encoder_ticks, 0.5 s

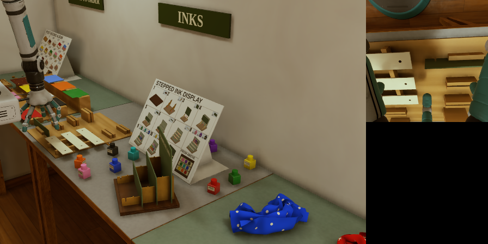R joints -44 29 136 -8 14 16, 323 240 947, 4 -1 -100, 81 59 3, 158, tips 0 -118 127, 110 -36 130, 53 73 146, -33 46 147, -85 -28 146. Torso joints 823. Base. Camera -112 -1412 1617, 53 75 -38, 82 -57 0
1550,2380,3593,1953,2205,2228,158,0,-118,127,110,-36,130,53,73,146,-33,46,147,-85,-28,146,823,0,0,2048

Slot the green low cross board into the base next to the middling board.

1422,2433,3494,1982,2251,2297,158,0,-118,126,112,-36,129,53,73,146,-33,47,147,-85,-28,146,823,0,0,2048
